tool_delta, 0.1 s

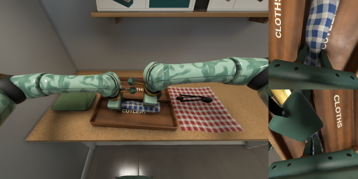R 58 371 275, -8 97 25, 11 -24 97, 7. L -74 419 288, 11 97 23, -9 24 -97, 39. Base. Head 0 46. Camera 1266, 0 72 70, 100 0 0

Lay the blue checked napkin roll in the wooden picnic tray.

R495500488502500500515 L500498482499500500503 B500500500
